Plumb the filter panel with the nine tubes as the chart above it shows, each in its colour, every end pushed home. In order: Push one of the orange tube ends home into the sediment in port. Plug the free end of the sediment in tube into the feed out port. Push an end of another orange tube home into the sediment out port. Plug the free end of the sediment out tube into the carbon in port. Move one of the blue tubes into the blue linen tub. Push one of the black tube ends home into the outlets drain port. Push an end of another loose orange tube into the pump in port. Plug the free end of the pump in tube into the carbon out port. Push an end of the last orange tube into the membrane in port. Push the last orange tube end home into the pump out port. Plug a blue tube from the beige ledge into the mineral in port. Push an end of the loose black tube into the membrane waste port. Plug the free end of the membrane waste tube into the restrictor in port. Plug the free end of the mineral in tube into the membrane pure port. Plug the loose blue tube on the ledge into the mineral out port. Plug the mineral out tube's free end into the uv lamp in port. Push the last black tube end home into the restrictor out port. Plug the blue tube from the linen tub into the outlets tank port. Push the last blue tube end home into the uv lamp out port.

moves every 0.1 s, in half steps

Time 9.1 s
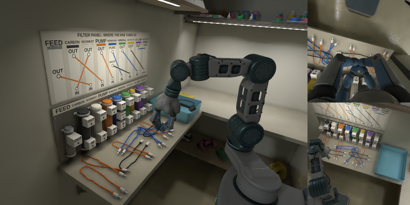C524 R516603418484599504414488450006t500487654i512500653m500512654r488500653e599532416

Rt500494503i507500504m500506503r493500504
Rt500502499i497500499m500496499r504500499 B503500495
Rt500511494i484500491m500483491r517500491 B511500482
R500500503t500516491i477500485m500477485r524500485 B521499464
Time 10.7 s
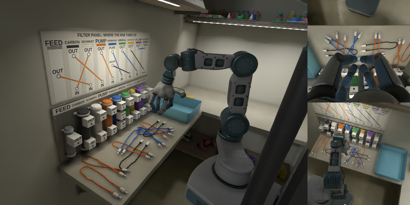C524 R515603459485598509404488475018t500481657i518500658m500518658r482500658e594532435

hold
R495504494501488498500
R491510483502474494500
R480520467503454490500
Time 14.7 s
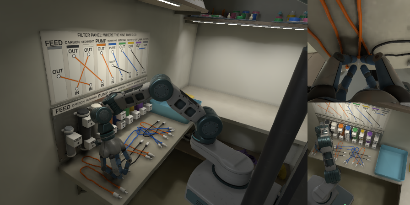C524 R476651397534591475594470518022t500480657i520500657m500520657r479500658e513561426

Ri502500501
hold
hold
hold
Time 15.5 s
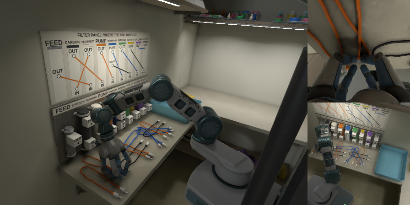C524 R475651397534591475594470517020t500480657i520500657m500519657r481500657e512561426

Ri501500501r504500500
Rt500513494i480500489m500482489r519500489
Rt500526484i462500472m500464472r536500472
R500504500t500534475i452500456m500457458r544500457
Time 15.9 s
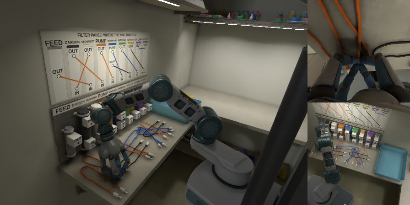C524 R475652397534591474594470517005t500484654i516500655m500509652r492500652e512561426

Ri454500458m500462463r538500462
Rt500528480i459500463m500465468r535500467
Ri458500463r536500467
Rt500529479i458500461m500464466r536500465
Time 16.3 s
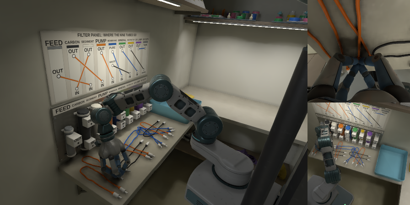C524 R475652397534591475594470517004t500485654i514500654m500508652r492500652e512561426

hold
Rt500529478i457500459m500463464r537500463
hold
hold
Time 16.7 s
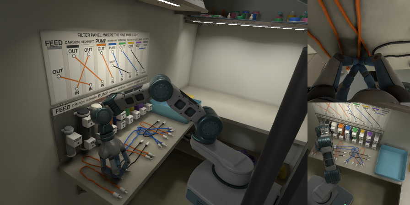C524 R475652397534591475594470517004t500485654i514500654m500508652r492500652e512561426

R500498500
R500490500
R500474500502502501500
R502458501502504504500
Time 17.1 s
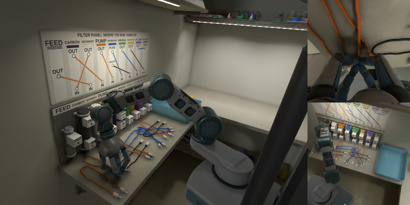C524 R475648397533591475594471516004t500485654i514500654m500508652r492500652e513560426

R503456502507512511500
R504462505512518514500
R502472507515524519500
R502480507516528522500
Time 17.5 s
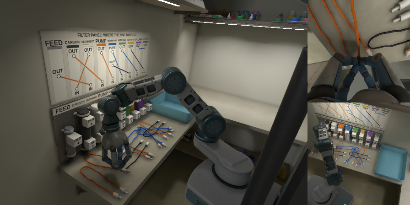C524 R475641398518596479598481500004t500485654i514500654m500508652r492500652e524552426

R504484508514530524500
R504482508513530525500
R502484507512530527500
R502484507512532527500
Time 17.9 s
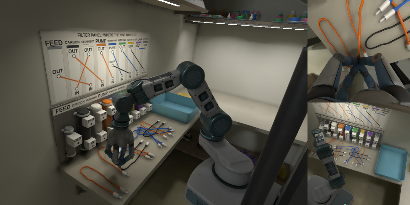C524 R475638400496599486597501476004t500485654i514500654m500508652r492500652e540545425

R504484508509532527500
R503484510506534525500
R503482515501544521500
R504480524496554515500
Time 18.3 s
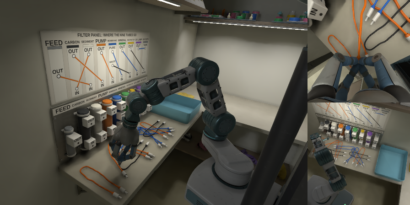C524 R475634403477597493584517449004t500485654i514500654m500508652r492500652e552540425

R506478535489568507500
R505478542483578502500
R506478545479582501500
R506476545477582500500
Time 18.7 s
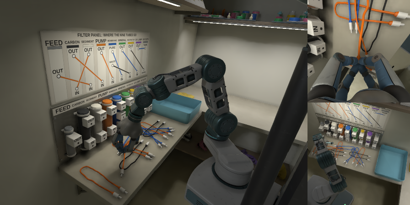C524 R476629412471596496543509410004t500485654i514500654m500508652r492500652e559537428

R506476545477582500500
R501482544477582500500
R492492542480582502500e509504507
R483504538485584503500e496510499
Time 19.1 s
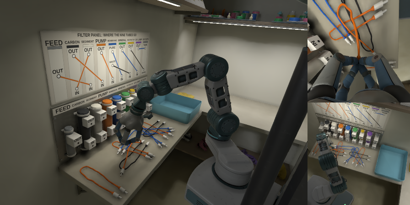C524 R476627421469595500484494402004t500485654i514500654m500508652r492500652e562537430

R473516532486584505500
R465524531487584507500
R463528532489584511500
R464526530490582513500
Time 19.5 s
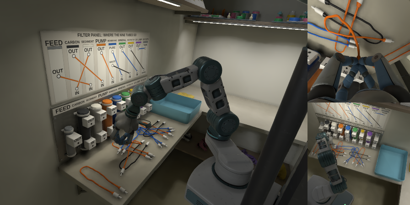C524 R469631428466593511430483430004t500485654i514500654m500508652r492500652e556540429

R462524529489576514500
R462524529489568514500
R464518527493550512500
R468510521495530509500
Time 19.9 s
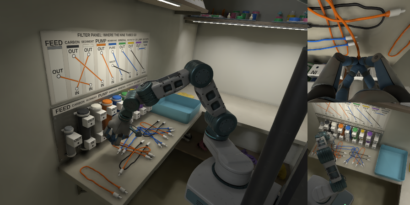C524 R460636434465591520410472467004t500485654i514500654m500508652r492500652e548543427

R475504516499514504500
R481500511
R488498506
R495500504
